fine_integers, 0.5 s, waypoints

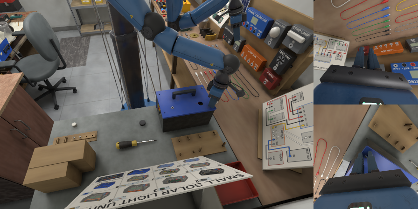R 572 97 157, 0 0 -100, 35 -94 0, 15. L 395 434 316, 31 21 -93, -57 82 0, 16. Base. Camera 811 -401 726, -53 37 -76, 58 81 -1
57174,9677,15716,30926,5511,-70,1545,39499,43369,31593,-8316,26413,1569,1561,0,0,0

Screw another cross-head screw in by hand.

57199,9690,15777,30926,5501,-73,45,39498,43357,31597,-8315,26413,1569,1561,-9,-10,-1
